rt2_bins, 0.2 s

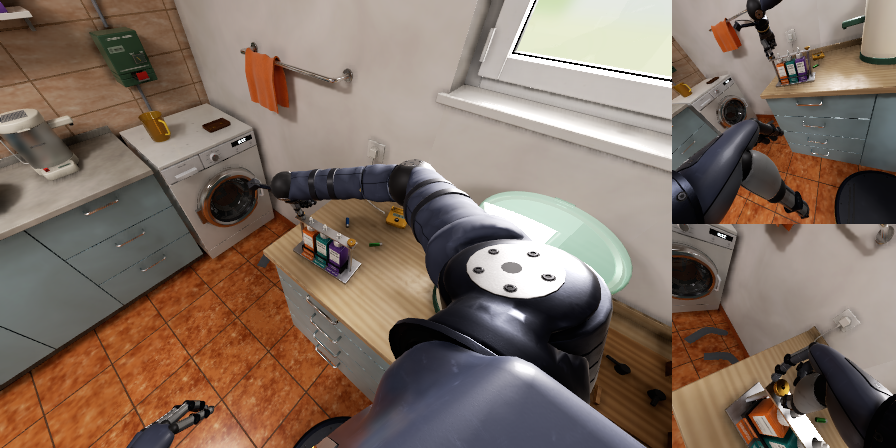R 632 -394 175, 0 0 -100, 55 -83 0, 2, tips 0 33 124, 29 56 125, 7 45 69, -10 42 62, -22 41 56. L 304 120 145, -18 -29 -94, -66 74 -10, 96, tips 15 12 123, 21 -106 124, 4 -106 125, -13 -107 122, -28 -104 102. Base. Head -44 47. Camera 107 -55 777, 49 -47 -73, -69 -72 0

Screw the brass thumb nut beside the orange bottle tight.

0 128 128 128 128 128 128 255 132 128 129 126 126 127 128 128 128 128 128 128 128 128 128 128 128 128 128 128 128 0 128 128 128 128 128 128 128 128 128 128 128 128 128 128 128 128 128 128 128 128
